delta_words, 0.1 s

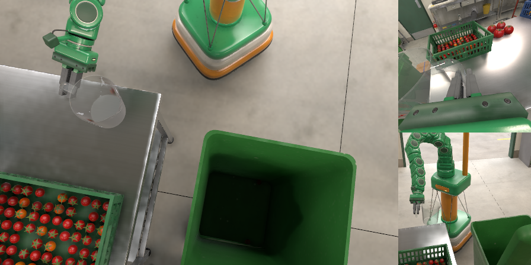R -343 777 247, -34 47 -82, -92 2 39, 13. Camera 983, 0 98 17, 100 0 0

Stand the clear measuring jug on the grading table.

R left 28 down 39 away 16 tipaway 1 cw 3 tipright 2 close 12
